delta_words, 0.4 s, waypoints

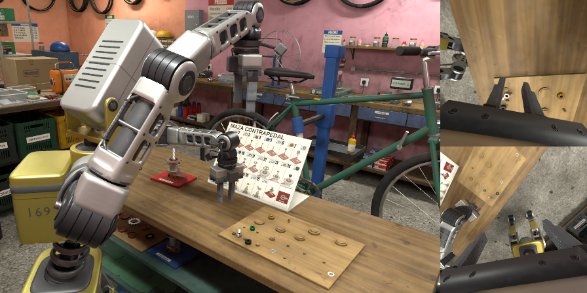R 65 164 882, 0 100 0, 21 0 -98, 110. L 36 549 1123, -1 100 0, 84 1 54, 33. Base. Camera 661, 1 31 95, 100 -3 0

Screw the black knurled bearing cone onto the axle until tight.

R right 0 L right 73 down 55 near 126 cw 9 B500500500
